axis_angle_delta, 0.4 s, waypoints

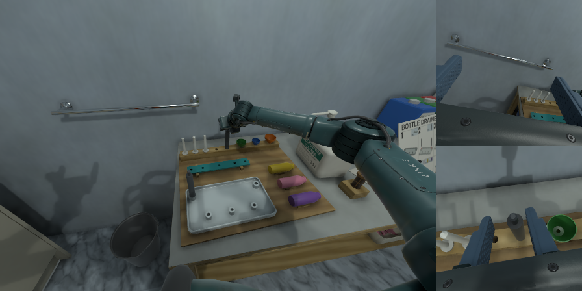R 713 -186 165, 74 4 -67, 7 -100 2, 40. L 322 315 525, 98 -11 -17, -10 -99 7, 110. Base. Head -12 36. Camera 115 -18 514, 79 -17 -59, -21 -98 0

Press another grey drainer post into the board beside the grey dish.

right position: 2.2 -0.2 -6.3; rotation: 0.55 -0.84 0.00 0.7
left position: 0.0 0.0 0.0
base: 0.0 0.0 0.0
